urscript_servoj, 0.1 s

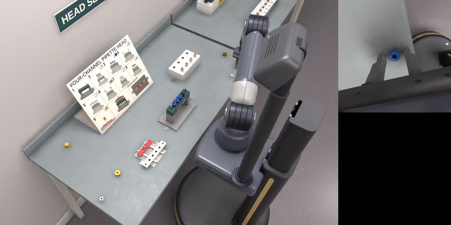R joints 70 58 71 0 51 -160, 243 -502 17, 0 0 -100, -100 0 0, 38. Torso joints 549. Base. Camera -111 793 1262, 33 -51 -79, -84 -55 1
servoj([1.2203, 1.0050, 1.2452, -0.0024, 0.8919, -2.7934])
rq_move(168)
set_torso([0.549])
set_base([0.000, 0.000, 0.0000])

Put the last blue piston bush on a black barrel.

servoj([1.2187, 1.0062, 1.2415, -0.0022, 0.8955, -2.7919])
rq_move(255)
set_base([0.000, 0.000, -0.0001])
